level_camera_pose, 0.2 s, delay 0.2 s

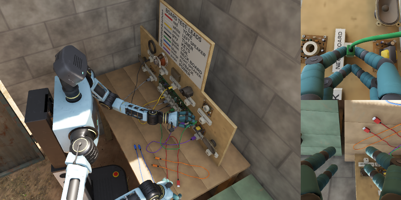R 98 1113 425, 48 82 31, -54 0 84, 50, tips 19 -33 131, 19 33 131, -19 33 131, -19 -33 131. L 232 1085 813, 99 -3 -11, 2 100 -2, 7, tips 18 11 131, 19 -13 131, -19 -4 130, -19 7 130. Base. Camera 1318, 0 75 66, 100 0 0
R524778356548582531446500584050t500500500i500500500m500500500r500500500 L558771453599497489502600498007t500500500i500500500m500500500r500500500 B500500500

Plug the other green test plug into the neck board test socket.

Rt500500501m500501500 L559771451600498495502600501000t501488494i501520490m500519490r500482490
